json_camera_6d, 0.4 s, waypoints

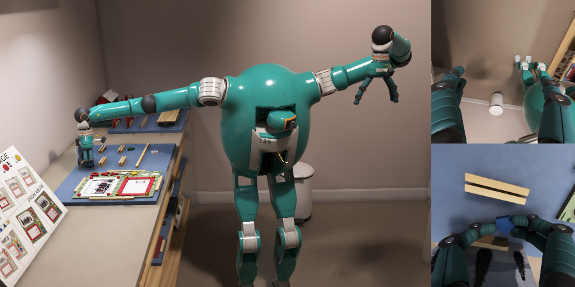R -562 99 1833, 4 94 33, 25 31 -92, 21, tips 0 -19 130, 12 19 131, -12 19 131. L 601 -165 1531, 3 93 35, -99 8 -11, 126, tips 0 75 145, 12 -74 147, -12 -74 147. Base. Camera 745, -3 -93 -35
{"right": {"position": [-0.562, 0.099, 1.833], "rotation": [0.967, -0.117, 0.226, 0.252, 0.315, -0.915], "gripper": 0.021, "thumb": [0.000, -0.019, 0.130], "index": [0.012, 0.019, 0.131], "middle": [-0.012, 0.019, 0.131]}, "left": {"position": [0.601, -0.165, 1.531], "rotation": [0.134, 0.348, -0.928, -0.990, 0.080, -0.113], "gripper": 0.126, "thumb": [0.000, 0.075, 0.145], "index": [0.012, -0.074, 0.147], "middle": [-0.012, -0.074, 0.147]}, "base": [0.000, 0.000, 0.000]}

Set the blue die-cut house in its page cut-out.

{"right": {"position": [-0.562, 0.099, 1.834], "rotation": [0.967, -0.117, 0.226, 0.252, 0.315, -0.915], "gripper": 0.004, "thumb": [0.000, -0.015, 0.127], "index": [0.012, 0.014, 0.129], "middle": [-0.012, 0.014, 0.129]}, "left": {"position": [0.601, -0.165, 1.531], "rotation": [0.134, 0.348, -0.928, -0.990, 0.080, -0.113], "gripper": 0.126, "thumb": [0.000, 0.075, 0.145], "index": [0.012, -0.074, 0.147], "middle": [-0.012, -0.074, 0.147]}, "base": [0.000, 0.000, 0.000]}
